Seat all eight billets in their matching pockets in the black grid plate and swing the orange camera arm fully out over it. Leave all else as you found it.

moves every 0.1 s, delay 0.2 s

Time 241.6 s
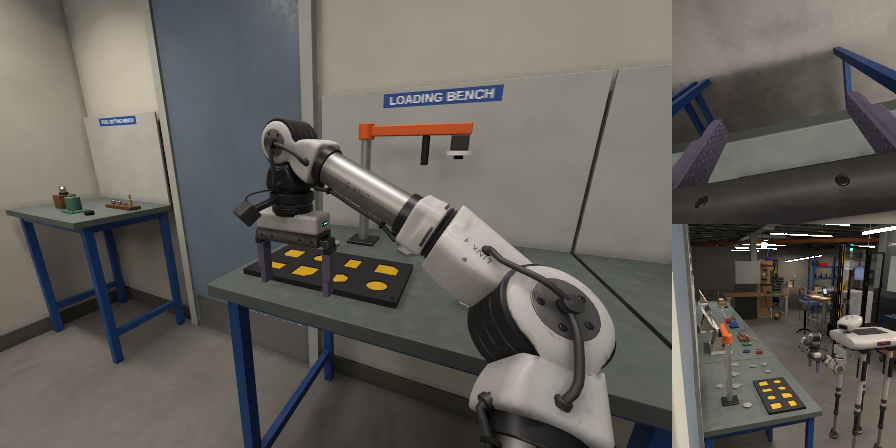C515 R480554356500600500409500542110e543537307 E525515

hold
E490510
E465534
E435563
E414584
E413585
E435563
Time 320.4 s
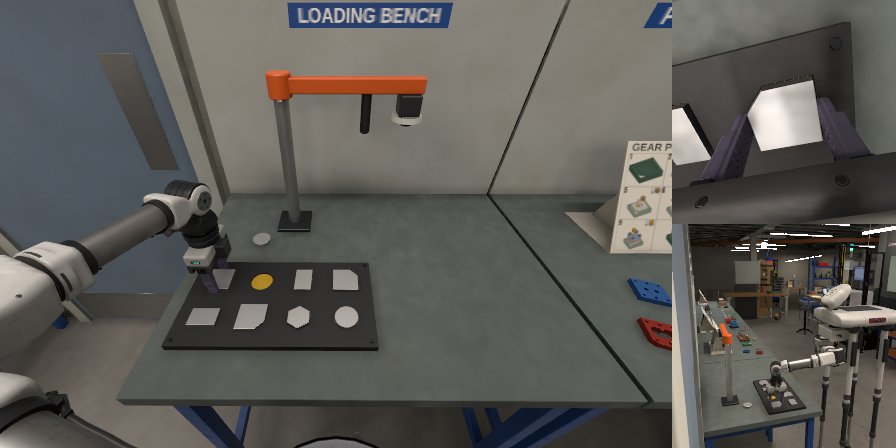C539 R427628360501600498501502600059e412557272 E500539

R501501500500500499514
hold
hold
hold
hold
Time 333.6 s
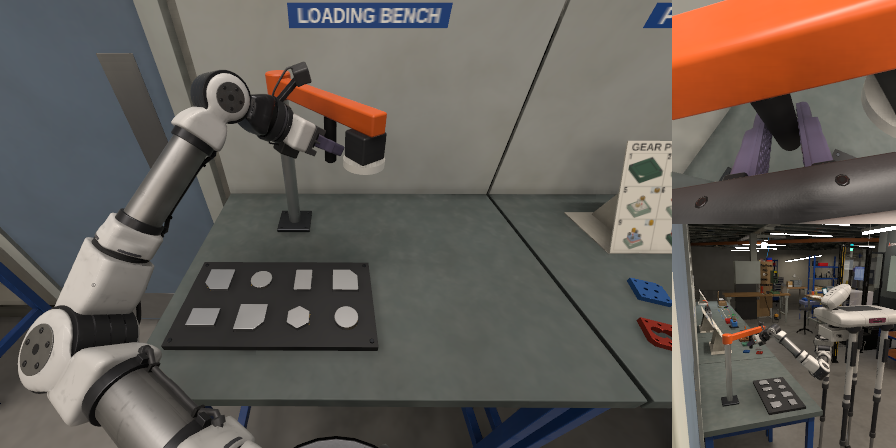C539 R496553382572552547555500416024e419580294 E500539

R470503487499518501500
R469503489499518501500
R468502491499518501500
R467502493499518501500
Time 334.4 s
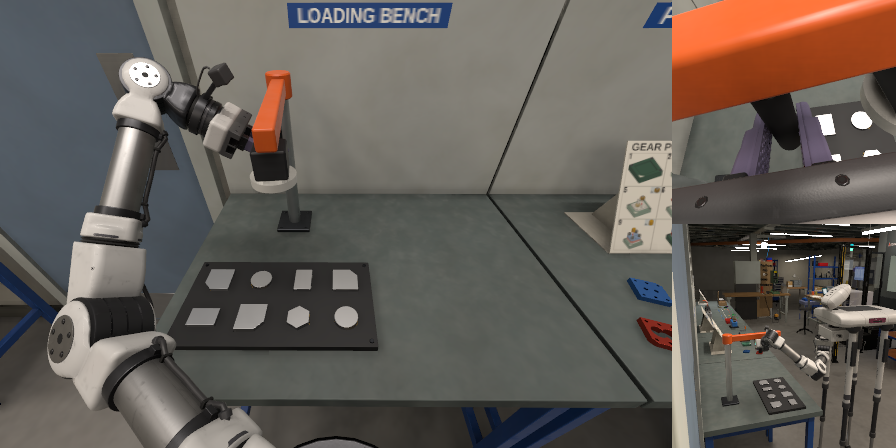C539 R472553372586552503503501400024e422580300 E500539

hold
hold
hold
R498502501499500500516
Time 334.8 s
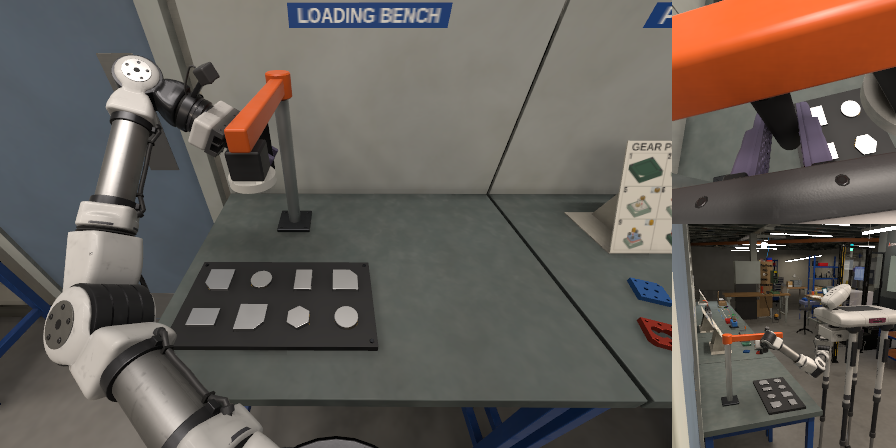C539 R468554371585552497496501400024e423576300 E500539

hold
hold
hold
R499499501500499501516
R490494501e498486497
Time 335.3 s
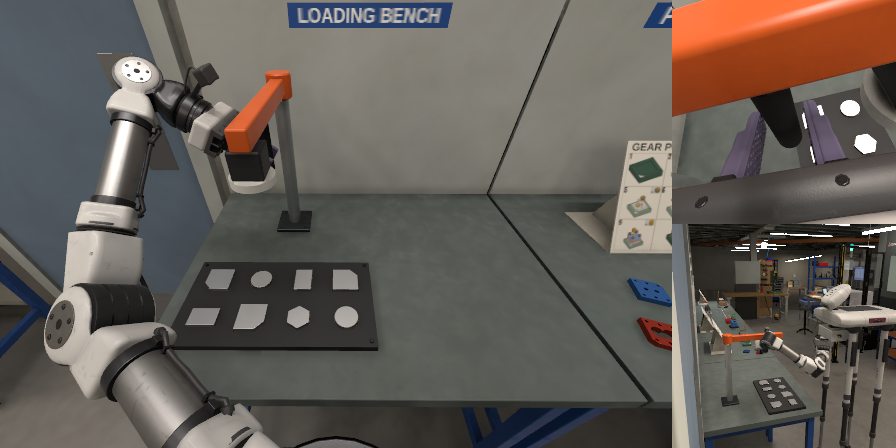C539 R468554371586552496495500400040e423576300 E500539

R480488501e497473493
R472483500500499500500e498468491
R470481500500496500500e499473493
R469481501500490500500e496481489
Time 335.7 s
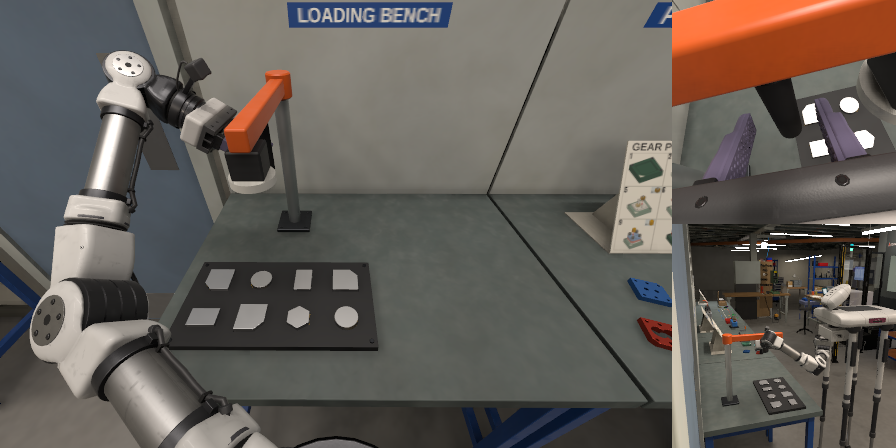C539 R464552372585552497496500400056e422571299 E500539

R470482501500485500500
R473484501500483500500
R478486501500484500500
R488492501500490500500
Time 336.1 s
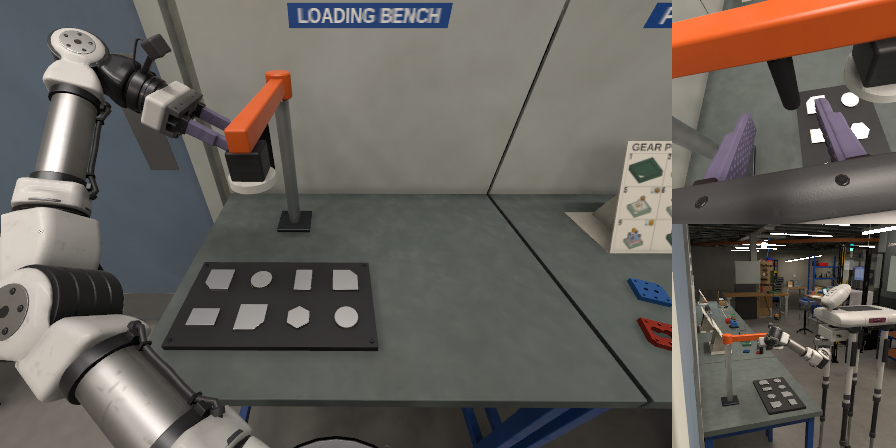C539 R451544372585552507509500400056e421562294 E500539

R496497500500496500500
hold
hold
hold
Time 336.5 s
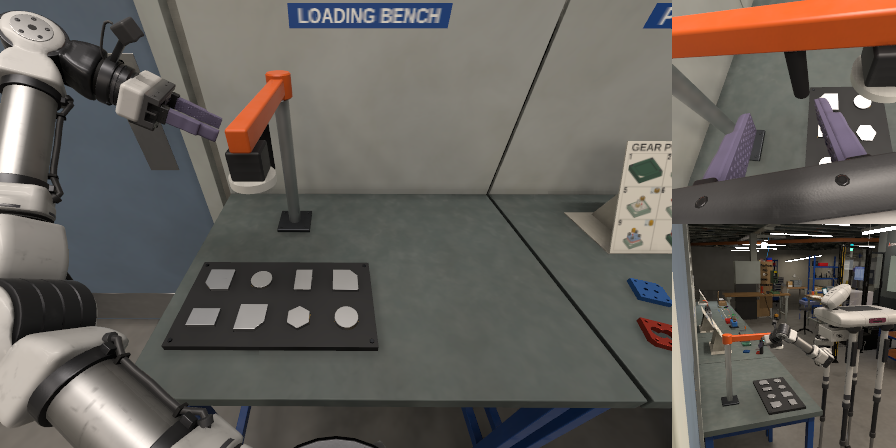C539 R445540372583552520524500403056e418560289 E500539

hold
hold
hold
hold
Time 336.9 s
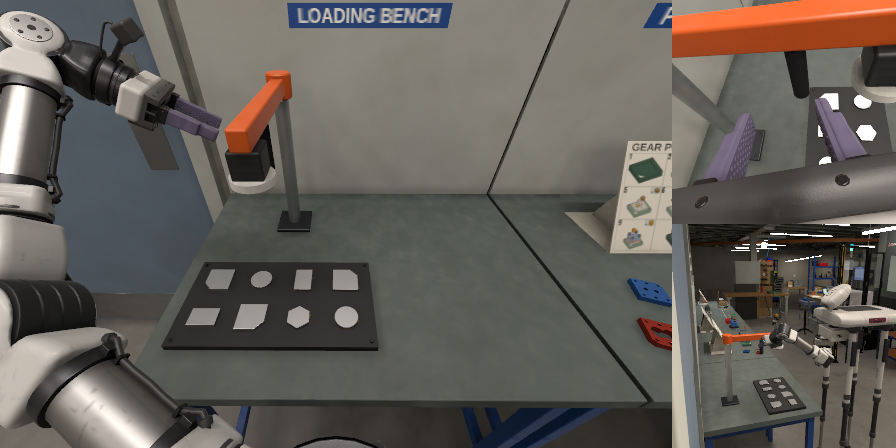C539 R445540372583552520524500403056e418561289 E500539

hold
hold
hold
hold
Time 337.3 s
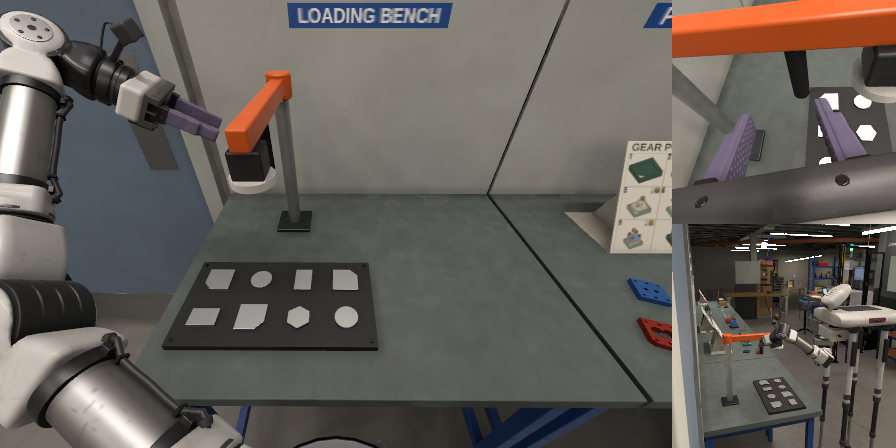C539 R445540372583552520524500403056e418561289 E500539

done
